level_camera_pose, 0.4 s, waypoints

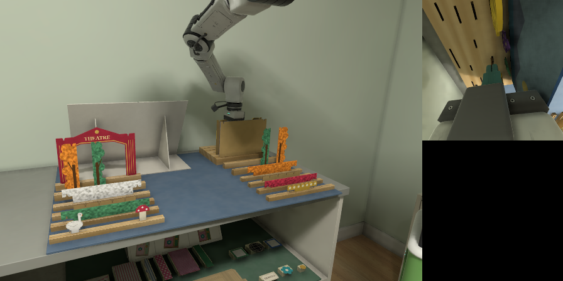R 104 328 1272, 0 100 0, 42 0 -91, 1. Base. Camera 427, 1 26 97, 100 -3 0
R526582568500600500542500409001 B500500500

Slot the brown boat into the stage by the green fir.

R526587568500600500542500409000
